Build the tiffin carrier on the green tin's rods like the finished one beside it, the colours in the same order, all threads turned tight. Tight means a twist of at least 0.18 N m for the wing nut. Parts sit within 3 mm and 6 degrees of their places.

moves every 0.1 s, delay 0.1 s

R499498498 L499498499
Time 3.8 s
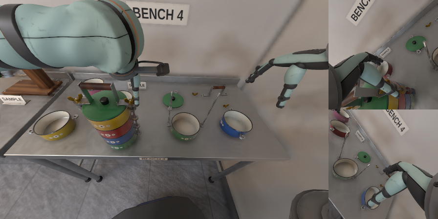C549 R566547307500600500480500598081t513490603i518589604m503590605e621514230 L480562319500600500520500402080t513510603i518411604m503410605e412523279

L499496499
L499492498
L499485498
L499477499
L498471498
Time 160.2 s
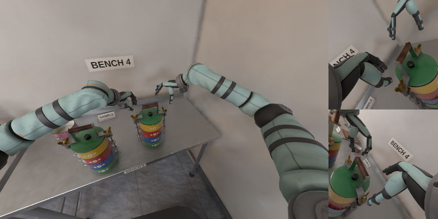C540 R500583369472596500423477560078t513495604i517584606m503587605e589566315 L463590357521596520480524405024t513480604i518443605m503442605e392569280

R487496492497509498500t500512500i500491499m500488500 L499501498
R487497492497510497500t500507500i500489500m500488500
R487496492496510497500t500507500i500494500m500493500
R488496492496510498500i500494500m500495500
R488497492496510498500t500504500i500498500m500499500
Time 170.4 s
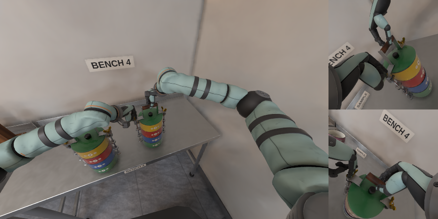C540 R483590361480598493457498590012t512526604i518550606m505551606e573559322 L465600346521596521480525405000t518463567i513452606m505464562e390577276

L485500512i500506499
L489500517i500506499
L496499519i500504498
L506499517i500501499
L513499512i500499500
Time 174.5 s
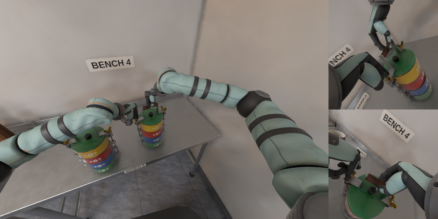C540 R483590361480598493457498590012t510525604i518549605m504551605e573558323 L468597347521596520480524405000t518463568i515462604m505464562e391576279

R501497499t500499500i500502500m500502500 L497475497
R501492499t500499500i500502500m500503500 L498480496
R501487498t503502501i500499500m499500500 L498486496
R502484499502495500500t503511498i499493498m499496499 L499492498
R505484501503488500500t504522494i499487495m499492497 L500497499
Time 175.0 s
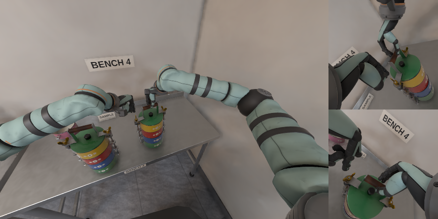C540 R483587360481598492457498590018t510522604i518551605m505554605e573556321 L466585345521596520480524405000t518463568i515462604m505464562e390568278

R510489504504479500500t501502500i500502500m499499500
R513493505506471501500t500497502
R514496506507467502500
R515497506508466501500
R515498506508466502500
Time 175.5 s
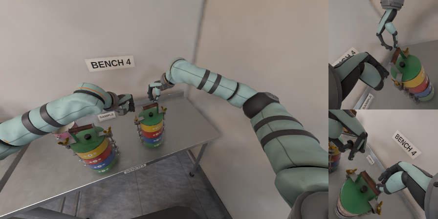C540 R488582362483598493423491563010t513528604i518551605m503551605e579560320 L466585345521596520480524405000t518463568i515462604m505464562e390568278

R514498506507466503500
R514498506506466504500
R515498506505466505500
R514498506505466505500
R513500505505469505500
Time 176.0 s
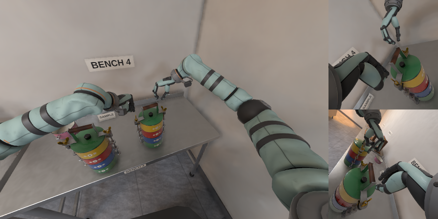C540 R496582366480598494402481510011t513527605i518551605m503551605e575566320 L466585345521596520480524405000t518463568i515462604m505464562e390568278

R509506503504476504500
R506513501503484502500
R503518499
R501518499
R501513498
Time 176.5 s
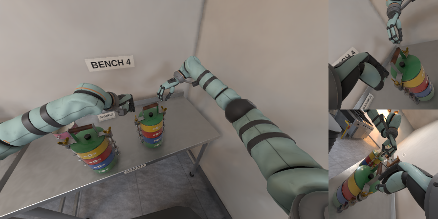C540 R501587368476597491410474465011t513527605i518551605m503551605e567567322 L466585345521596520480524405000t518463568i515462604m505464562e390568278

R501507498500500500500
R500503499
hold
hold
hold
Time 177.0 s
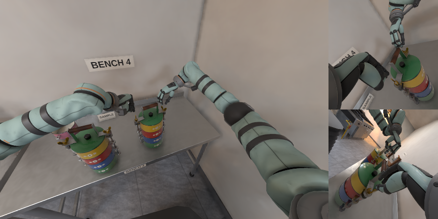C540 R501592369476597491410474465011t513527605i518551605m503551605e566570322 L466585345521596520480524405000t518463568i515462604m505464562e390568278

hold
hold
L500498497
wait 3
Lt500499502i499496502
L501499499t499501515i499486504m500499510
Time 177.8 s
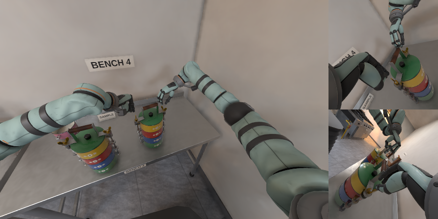C540 R501592369476597491410474465011t513527605i518551605m503551605e566570322 L466585344521596520480524405000t518463568i515462604m505464562e390568278

Lt497515532i499467504m499489528
Lt495539534i502457500m498463540
Lt496543523i503462497m499451533
Lt498534508i504476496m500456516
Lt499518499m500476503
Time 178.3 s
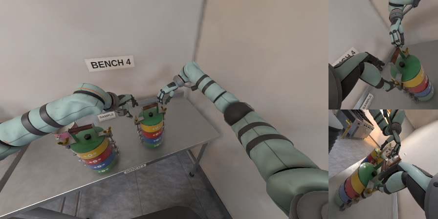C540 R501592369476597491410474465011t513527605i518551605m503551605e566570322 L466585345521596520480524405050t514492605i515423607m503436603e390568278

Lt500508498m500490499
hold
hold
R500502498500498500500 L500499499500497500500t500494501i500506501m500506500
R501506498500496500500 L500500499499494501500t500488501i500511501m500512500
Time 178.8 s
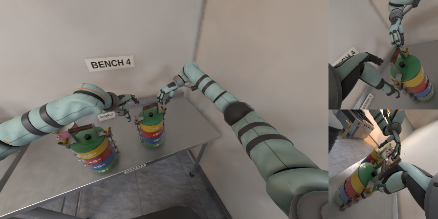C540 R501592369476597491410474465011t513527605i518551605m503551605e566570322 L466585345521596520481524405080t513510603i518411604m503411605e390568278

R501508499500495500500 L500501500498490501500t500484501i500512500m500513500
R500507499500496500500 L501501500498487501500t500487500i500511500m500512500
R500504498500498500500 L501501500497485502500t500488500i500511500m500512500
L501502500497485502500t500487500i500513500m500512500
L501502500497485502500t500486500i500512500m500512500
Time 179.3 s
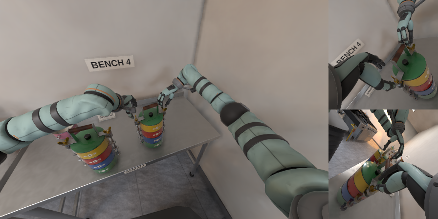C540 R501596369476597489412474459011t513527605i518551605m503551605e563570322 L466586345514597520502520402049t513491605i518429605m503429605e394565282

L501502500497485502500t500488500i500512500m500512500
L500501500497485502500t500490500i500512500m500512500
L500502500497484501500t500498500i500504500m500503500
L500502500497484501500t501489497i500508498m500504499
L500502500497485501500t500499500i500503500m500502500
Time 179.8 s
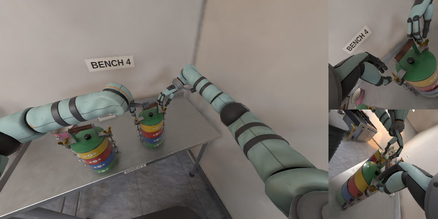C540 R501596369477597489412474459011t513527605i518551605m503551605e563570322 L466588346506598517530515406021t513477605i518445605m503444605e401560288

L500501500497485501500t500497500i500503500m500505500
L501502500497485501500t500501500i500499500m500501500
L500502501497485500500t501482494i500512496m500506498
L500502501497485500500t500499500i500501500m500501500
L500501500497485499500t500493498i500505499m500503499
